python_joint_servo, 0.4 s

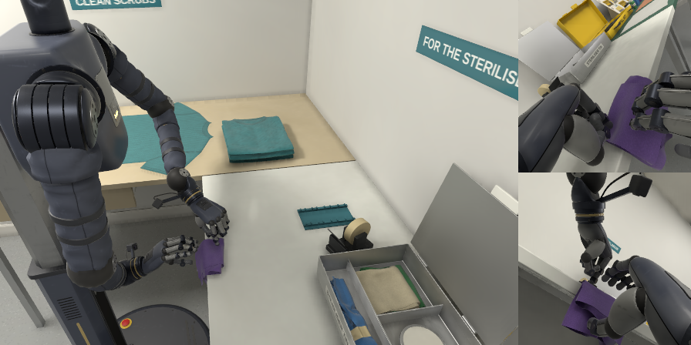R joints -6 3 -86 44 -104 -111 137, 236 -46 842, 94 -11 -31, 31 -4 95, 62, tips 15 8 124, 21 85 125, 4 86 126, -13 86 122, -28 87 110. L joints 32 32 -99 104 -29 -31 72, 316 -46 865, 19 -29 -94, -51 79 -34, 0, tips 21 -45 81, 17 -48 125, 6 -44 74, -10 -40 67, -22 -39 60. Torso joints 881. Base. Camera 236 -794 1611, 23 80 -56, 96 -28 -1
right.servo_j([-0.113, 0.052, -1.507, 0.761, -1.824, -1.935, 2.389])
right.gripper.move(0.062)
right.move_thumb(0.015, 0.008, 0.124)
right.move_index(0.021, 0.085, 0.125)
right.move_middle(0.004, 0.086, 0.126)
right.move_ring(-0.013, 0.086, 0.122)
right.move_little(-0.028, 0.087, 0.110)
left.servo_j([0.555, 0.566, -1.726, 1.824, -0.515, -0.538, 1.258])
left.gripper.move(0.000)
left.move_thumb(0.021, -0.045, 0.081)
left.move_index(0.017, -0.048, 0.125)
left.move_middle(0.006, -0.044, 0.074)
left.move_ring(-0.010, -0.040, 0.067)
left.move_little(-0.022, -0.039, 0.060)
torso.move(0.881)
base.move(0.000, 0.000, 0.000)

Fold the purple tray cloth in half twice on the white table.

right.servo_j([-0.114, 0.040, -1.476, 0.744, -1.837, -1.929, 2.397])
right.move_middle(0.004, 0.085, 0.126)
right.move_ring(-0.012, 0.086, 0.122)
left.servo_j([0.554, 0.566, -1.726, 1.821, -0.515, -0.537, 1.259])
left.move_middle(0.006, -0.044, 0.075)
